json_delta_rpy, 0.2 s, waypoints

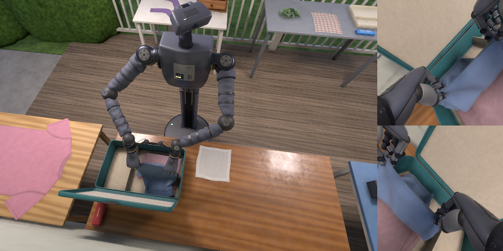R 599 -234 170, 1 0 -100, 96 27 1, 0, tips 16 35 125, 21 51 126, 2 47 125, -12 47 122, -28 49 110. L 596 -26 171, 1 0 -100, -97 23 -1, 0, tips 16 -36 125, 22 -51 126, 6 -51 127, -13 -48 122, -28 -49 109. Base. Camera 894 141 1392, -46 -7 -88, -15 99 0

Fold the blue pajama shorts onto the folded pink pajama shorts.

{"right": {"position": {"x": 14.1, "y": -1.3, "z": 16.8}, "rotation": {"roll": -0.1, "pitch": 0.0, "yaw": -0.1}, "thumb": {"thumb_x": 3.8, "thumb_y": 37.0, "thumb_z": -18.6}, "index": {"index_x": -3.3, "index_y": -22.9, "index_z": -11.3}, "middle": {"middle_x": 3.2, "middle_y": -10.3, "middle_z": -6.1}, "ring": {"ring_x": 0.0, "ring_y": 0.8, "ring_z": 0.0}, "little": {"little_x": 0.2, "little_y": 0.4, "little_z": 0.0}}, "left": {"position": {"x": 13.2, "y": 1.6, "z": 15.8}, "rotation": {"roll": 0.1, "pitch": 0.0, "yaw": 0.0}, "thumb": {"thumb_x": 3.9, "thumb_y": -38.3, "thumb_z": -19.2}, "index": {"index_x": -3.5, "index_y": 22.7, "index_z": -11.1}, "middle": {"middle_x": -0.8, "middle_y": 13.4, "middle_z": -7.5}, "ring": {"ring_x": 0.1, "ring_y": -0.2, "ring_z": -0.4}, "little": {"little_x": 0.2, "little_y": -0.1, "little_z": 0.0}}}
